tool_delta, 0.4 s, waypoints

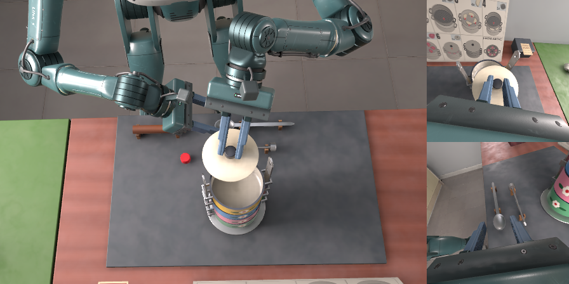R -32 937 440, 77 63 1, 1 1 -100, 52. L 5 761 294, -18 67 -72, -97 0 25, 21. Base. Camera 1004, -3 93 38, 100 3 0

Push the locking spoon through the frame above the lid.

R497500512499500499500 L504493513500500500479 B500500500
